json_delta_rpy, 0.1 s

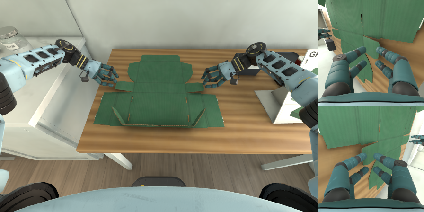R 581 -233 55, 2 71 -71, 1 71 71, 13, tips 19 -16 130, 19 13 129, -19 13 129, -19 -13 129. L 590 232 55, -1 -71 -71, 1 71 -71, 21, tips 18 19 131, 19 -18 130, -19 -18 130, -19 18 131. Base. Head 0 56. Camera 127 0 515, 56 0 -83, 0 -100 0

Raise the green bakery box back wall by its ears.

{"right": {"grip": 0.23}, "left": {"grip": 0.23}}
